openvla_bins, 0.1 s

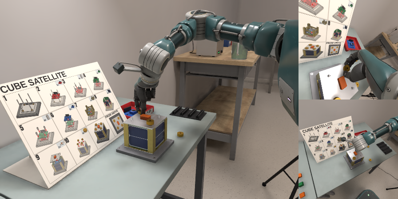R -26 37 843, 0 95 31, -25 -30 92, 17, tips 14 31 124, 24 63 125, 6 63 125, -10 43 56, -22 42 51. Base. Camera 420, -1 -95 -31

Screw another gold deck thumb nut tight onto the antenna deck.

129 127 129 127 94 117 49 128 128 128 128 128 128 128 128 128 128 128 128 128 128 128 128 128 128
